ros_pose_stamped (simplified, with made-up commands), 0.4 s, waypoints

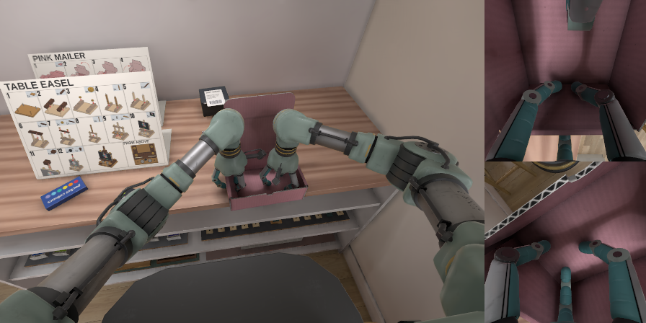R 526 -194 796, 0 0 -100, 84 54 0, 51, tips 0 -35 145, 28 17 145, -28 18 145. L 529 -42 809, -1 -2 -100, -84 -54 2, 28, tips 0 20 150, 16 -5 151, -24 -15 147. Base. Head -8 49. Camera 99 -13 1405, 65 -9 -75, -14 -99 0
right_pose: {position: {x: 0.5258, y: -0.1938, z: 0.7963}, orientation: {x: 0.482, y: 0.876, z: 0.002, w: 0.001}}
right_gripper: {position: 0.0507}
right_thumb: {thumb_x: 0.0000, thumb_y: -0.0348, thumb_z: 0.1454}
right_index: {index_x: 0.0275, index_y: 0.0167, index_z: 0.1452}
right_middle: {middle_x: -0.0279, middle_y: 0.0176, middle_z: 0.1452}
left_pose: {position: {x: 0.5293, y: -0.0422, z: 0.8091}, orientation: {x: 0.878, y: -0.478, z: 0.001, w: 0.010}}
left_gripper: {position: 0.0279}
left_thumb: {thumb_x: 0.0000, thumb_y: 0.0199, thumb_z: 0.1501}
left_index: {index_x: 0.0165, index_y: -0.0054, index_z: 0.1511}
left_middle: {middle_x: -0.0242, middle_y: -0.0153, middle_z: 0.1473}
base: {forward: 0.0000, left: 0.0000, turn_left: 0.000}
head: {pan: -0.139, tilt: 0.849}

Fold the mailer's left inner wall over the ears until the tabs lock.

right_pose: {position: {x: 0.5245, y: -0.1963, z: 0.7863}, orientation: {x: 0.481, y: 0.877, z: 0.000, w: 0.002}}
right_gripper: {position: 0.0555}
right_thumb: {thumb_x: 0.0000, thumb_y: -0.0358, thumb_z: 0.1464}
right_index: {index_x: 0.0306, index_y: 0.0181, index_z: 0.1466}
right_middle: {middle_x: -0.0303, middle_y: 0.0182, middle_z: 0.1469}
left_pose: {position: {x: 0.5318, y: -0.0294, z: 0.8030}, orientation: {x: 0.879, y: -0.477, z: -0.002, w: 0.002}}
left_gripper: {position: 0.0008}
left_thumb: {thumb_x: 0.0000, thumb_y: -0.0079, thumb_z: 0.1358}
left_index: {index_x: -0.0168, index_y: 0.0098, index_z: 0.1295}
left_middle: {middle_x: -0.0019, middle_y: -0.0013, middle_z: 0.1349}
base: {forward: 0.0000, left: -0.0001, turn_left: 0.000}
